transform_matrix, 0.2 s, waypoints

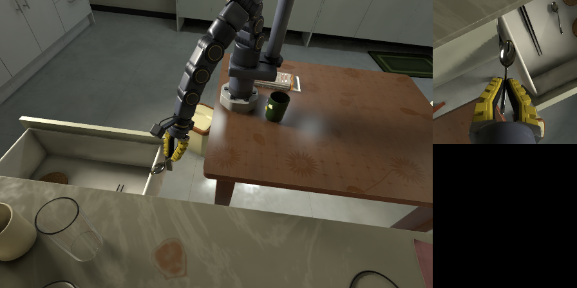R 444 -177 226, 32 -20 -92, -52 -86 1, 1. Camera 847 -50 739, -66 -2 -75, -11 99 7
matrix: 0.793 -0.517 0.322 0.444 -0.475 -0.856 -0.204 -0.177 0.381 0.009 -0.924 0.226; gripper: 0.001

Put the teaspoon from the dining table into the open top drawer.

matrix: 0.766 -0.556 0.324 0.455 -0.510 -0.831 -0.221 -0.277 0.392 0.004 -0.920 0.226; gripper: 0.000
